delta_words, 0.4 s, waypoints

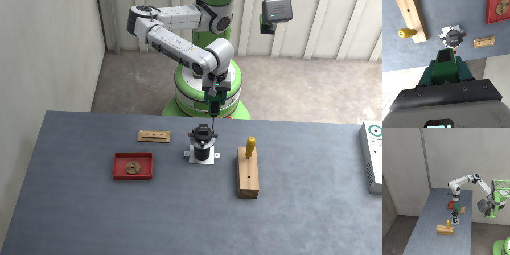R 104 1174 1055, 0 100 1, -100 0 3, 46. Base. Camera 2344, 1 78 62, 100 -2 0

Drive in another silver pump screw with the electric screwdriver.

R left 37 up 30 away 16 cw 1 close 10 B500500500
